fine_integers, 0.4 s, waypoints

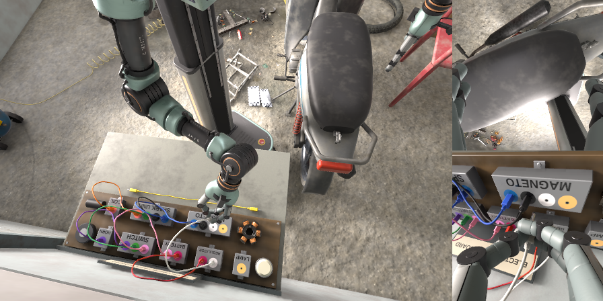R 346 -444 126, -5 -59 -81, 85 40 -34, 0, tips 0 -6 144, 12 -2 142, -12 12 148. L 502 327 220, 0 0 -100, 0 -100 0, 126, tips 0 75 145, 12 -74 147, -12 -74 147. Base. Camera 501 -447 844, -32 24 -91, 76 64 -10
34559,-44378,12607,13691,23960,-8134,0,0,-630,14392,1152,-229,14178,-1151,1235,14792,50227,32679,22031,31409,-4,-31,12610,0,7515,14544,1151,-7408,14653,-1151,-7408,14653,0,0,0

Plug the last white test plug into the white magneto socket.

35693,-45348,9005,15184,21746,-8462,0,0,1568,13091,1152,-1226,13580,-1151,-1763,13190,50158,32633,22067,31407,-3,-48,12610,0,7515,14544,1152,-7410,14652,-1151,-7410,14652,-2,-2,1
